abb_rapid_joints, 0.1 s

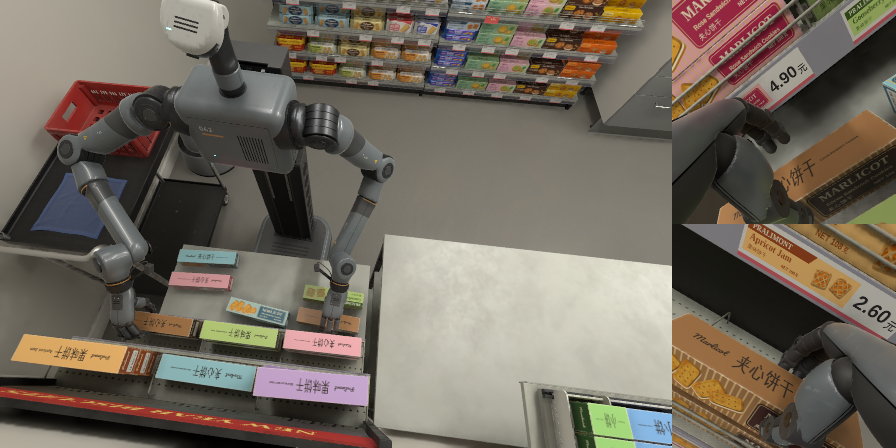R joints 26 66 -51 112 28 -41 65, 591 -206 256, 10 20 -97, 99 9 12, 47, tips 17 14 124, 26 78 124, 6 77 124, -15 76 121. L joints -20 40 -25 96 -25 -17 66, 453 309 69, 26 -5 -97, -97 1 -26, 70, tips 17 -3 124, 27 -89 125, 6 -90 125, -16 -90 121. Torso joints 775. Base. Camera 662 366 1254, -44 -7 -89, -18 98 1
T_ROB_R: MoveAbsJ [26.0,66.0,-51.0,112.4,28.0,-40.7,64.7], vmax, fine, tool0;
T_ROB_R: g_MoveTo 46.5;
T_ROB_R: Set_thumb [16.7,14.2,123.7];
T_ROB_R: Set_index [26.4,77.9,124.4];
T_ROB_R: Set_middle [5.6,76.5,124.4];
T_ROB_R: Set_ring [-15.2,76.2,120.5];
T_ROB_L: MoveAbsJ [-20.1,39.6,-25.4,95.8,-24.7,-16.8,65.7], vmax, fine, tool0;
T_ROB_L: g_MoveTo 70.1;
T_ROB_L: Set_thumb [16.6,-3.1,123.9];
T_ROB_L: Set_index [27.4,-89.3,124.8];
T_ROB_L: Set_middle [5.6,-90.1,125.0];
T_ROB_L: Set_ring [-16.5,-90.1,120.7];
Set_torso [774.5];
Set_base [0.0,0.0,0.0];

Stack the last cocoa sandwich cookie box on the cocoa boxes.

T_ROB_R: MoveAbsJ [25.4,65.0,-51.2,111.2,26.9,-40.0,64.7], vmax, fine, tool0;
T_ROB_R: g_MoveTo 32.0;
T_ROB_R: Set_thumb [17.2,22.2,122.7];
T_ROB_R: Set_index [26.4,73.9,123.9];
T_ROB_R: Set_middle [5.6,74.0,123.9];
T_ROB_R: Set_ring [-15.3,74.7,120.3];
T_ROB_L: MoveAbsJ [-19.7,35.7,-24.2,91.3,-27.1,-13.9,64.7], vmax, fine, tool0;
T_ROB_L: g_MoveTo 64.7;
T_ROB_L: Set_thumb [16.6,-7.1,123.9];
T_ROB_L: Set_index [26.9,-83.8,124.8];
T_ROB_L: Set_middle [5.6,-84.6,125.0];
T_ROB_L: Set_ring [-16.0,-84.1,120.7];
